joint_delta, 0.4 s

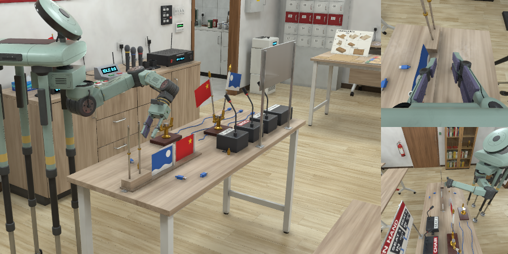R joints -55 104 84 114 35 65 63, 597 -189 948, -28 -66 -70, -92 39 0, 35. Torso joints 602. Base. Camera 959 -2166 1625, -8 95 -31, 100 9 1

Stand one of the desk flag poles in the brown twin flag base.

R547506565599555189339500 B500500500
